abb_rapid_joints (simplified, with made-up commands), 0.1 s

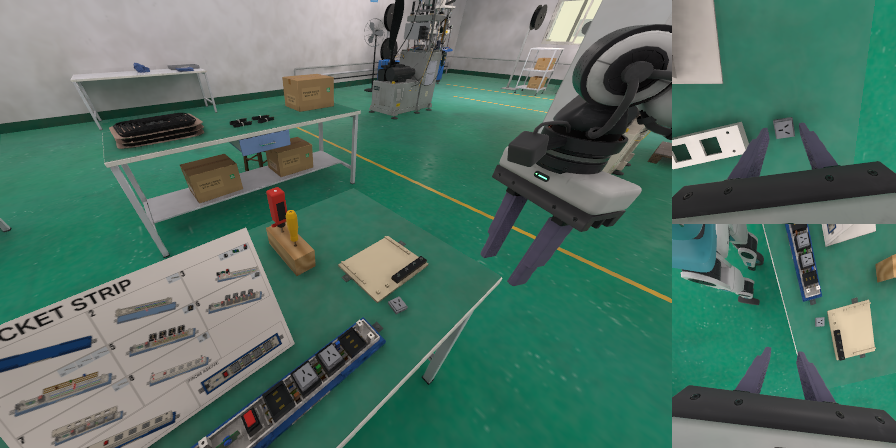R joints 123 75 -101 119 -72 104 -44, 351 -340 1107, 0 0 -100, 100 0 0, 48. L joints 70 54 -83 34 92 -76 10, 498 605 834, 0 -1 -100, -53 85 0, 56. Torso joints 409. Base. Camera 154 -21 1391, 77 -19 -61, -24 -97 0
T_ROB_R: MoveAbsJ [123.4,74.8,-100.6,119.3,-71.6,104.2,-44.1], v10, fine, tool0;
T_ROB_R: g_MoveTo 47.7;
T_ROB_L: MoveAbsJ [70.1,54.3,-83.0,33.6,91.7,-75.5,10.3], v10, fine, tool0;
T_ROB_L: g_MoveTo 55.7;
Set_torso [408.6];
Set_base [0.0,0.0,0.0];

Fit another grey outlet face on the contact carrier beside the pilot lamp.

T_ROB_L: MoveAbsJ [69.8,54.2,-83.0,33.5,91.6,-75.2,10.3], v30, fine, tool0;
